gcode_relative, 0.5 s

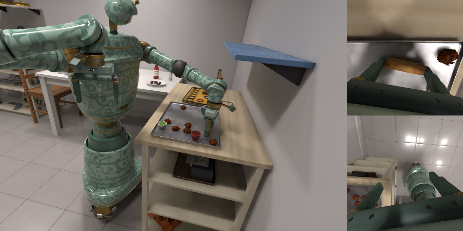R 363 -326 220, 0 0 -100, -82 -58 0, 110. L 658 64 23, -1 0 -100, 8 -100 0, 90. Base. Camera 852 -699 460, -42 80 -44, 86 50 8

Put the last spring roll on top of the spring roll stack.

T2 G91 G1 X-8.1 Y24.7 Z59.6 A0.1 B0.0 C0.5 S85.1
